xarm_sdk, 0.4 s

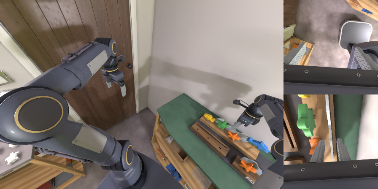R 655 -252 111, 0 0 -100, 96 -29 0, 26. L 269 411 334, 0 0 -100, 0 -100 0, 110. Base. Camera 38 51 687, 57 44 -70, 61 -79 0
right.set_servo_cartesian([655.4, -252.4, 111.4, 179.9, -0.1, 72.9])
right.set_gripper_position(204)
left.set_servo_cartesian([269.3, 411.3, 334.1, 179.9, 0.1, 0.0])
left.set_gripper_position(850)
base.move(0.0, 0.0, 0.0)

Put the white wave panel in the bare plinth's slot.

right.set_servo_cartesian([655.3, -252.3, 103.8, 179.8, -0.1, 72.9])
left.set_servo_cartesian([269.4, 411.3, 334.2, 180.0, 0.0, 0.0])
base.move(0.1, 0.2, 0.0)
